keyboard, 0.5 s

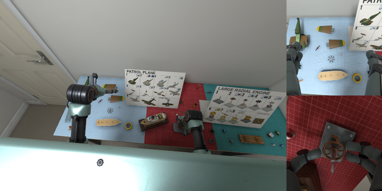R 268 830 227, -2 100 3, 31 4 -95, 44, tips 0 -32 130, 12 28 130, -12 29 130. L -228 545 360, -1 79 61, 99 9 -10, 126, tips 0 75 145, 12 -74 147, -12 -74 147. Base. Camera 863, 0 86 51, 100 0 0

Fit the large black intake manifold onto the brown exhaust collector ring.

R> r16 z4
